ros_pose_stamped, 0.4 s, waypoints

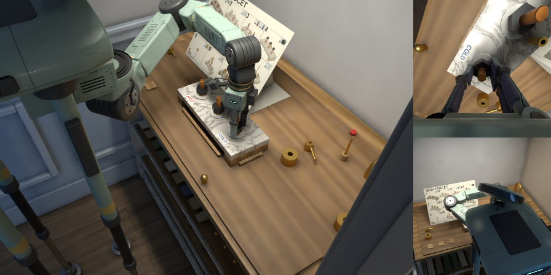R 520 -162 104, 0 0 -100, 81 59 0, 33. Base. Camera 80 -755 838, 34 59 -73, 87 -50 0
pose: {position: {x: 0.5196, y: -0.1620, z: 0.1037}, orientation: {x: -0.451, y: -0.892, z: 0.000, w: 0.001}}
gripper: {position: 0.0331}
base: {forward: 0.0000, left: 0.0000, turn_left: 0.000}

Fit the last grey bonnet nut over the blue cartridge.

pose: {position: {x: 0.5206, y: -0.1623, z: 0.1028}, orientation: {x: -0.543, y: -0.840, z: 0.000, w: 0.001}}
gripper: {position: 0.0483}
base: {forward: 0.0000, left: -0.0002, turn_left: 0.000}
